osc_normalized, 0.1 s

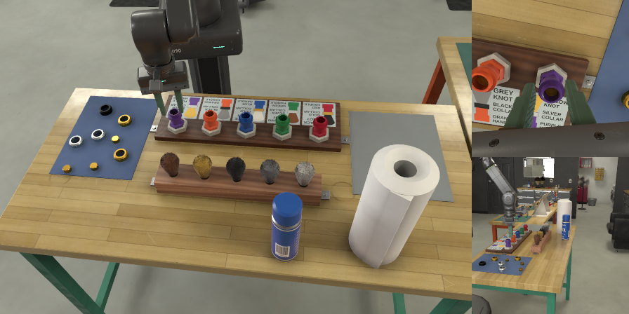R 464 -68 875, 0 1 -100, 7 -100 -1, 33. Camera 1212 88 1566, -64 -1 -77, 6 100 -6

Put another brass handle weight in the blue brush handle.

[0.002, -0.151, -0.031, 0.004, 0.003, 0.106, 0.39]
